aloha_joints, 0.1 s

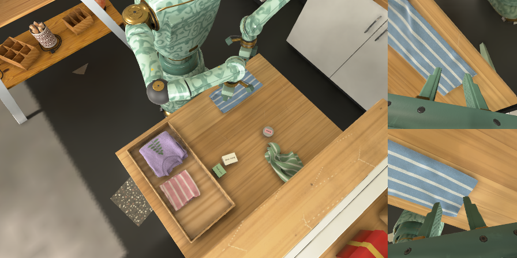R joints 102 24 -90 102 -127 109 7, 497 -67 84, -4 1 -100, 59 -81 -3, 39. L joints 134 30 -128 134 -120 60 -58, 427 100 77, 21 -15 -97, -51 82 -24, 40. Torso joints 181. Base. Camera 813 -491 1011, -28 20 -94, 61 79 -1
[2.337, 0.522, -2.227, 2.344, -2.095, 1.039, -1.010, 0.36, 1.784, 0.425, -1.563, 1.786, -2.213, 1.902, 0.118, 0.36, 0.181, 0.000, 0.000, 0.000]

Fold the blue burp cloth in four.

[2.373, 0.449, -2.235, 2.323, -2.042, 1.015, -1.106, 0.36, 1.761, 0.407, -1.521, 1.722, -2.197, 1.904, 0.198, 0.36, 0.179, 0.000, 0.000, 0.000]
